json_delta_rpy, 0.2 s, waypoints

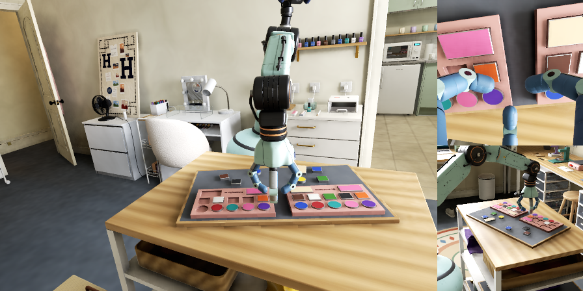R 129 -619 43, 0 0 -100, 96 -27 0, 39, tips 0 -28 132, 24 13 133, -24 13 132. Base. Camera 287 -1187 384, -44 84 -33, 89 44 -9

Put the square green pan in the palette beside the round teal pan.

{"arm": {"position": {"x": 22.8, "y": 41.3, "z": 2.7}, "rotation": {"roll": 0.0, "pitch": 0.0, "yaw": -6.0}, "grip": 0.28, "thumb": {"thumb_x": 0.0, "thumb_y": -0.2, "thumb_z": 0.4}, "index": {"index_x": 0.4, "index_y": 0.3, "index_z": 0.0}, "middle": {"middle_x": -0.5, "middle_y": 0.4, "middle_z": 0.0}}, "base": {"forward": 0.0, "left": 0.2, "turn_left": 0.0}}
